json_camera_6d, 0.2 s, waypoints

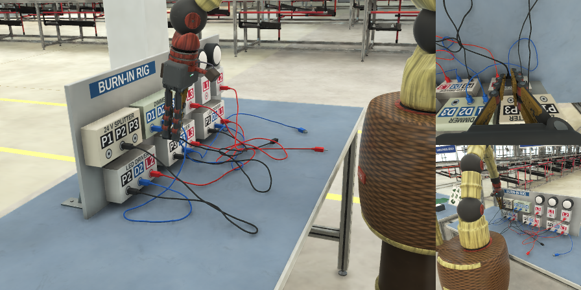R -107 -36 1175, -15 89 43, -41 34 -85, 14. Camera 558, -4 -94 -35
{"arm": {"position": [-0.107, -0.036, 1.175], "rotation": [0.900, 0.304, -0.311, -0.408, 0.339, -0.848], "gripper": 0.014}}

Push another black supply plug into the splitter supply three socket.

{"arm": {"position": [-0.144, -0.032, 1.188], "rotation": [0.913, 0.297, -0.278, -0.373, 0.340, -0.863], "gripper": 0.000}}
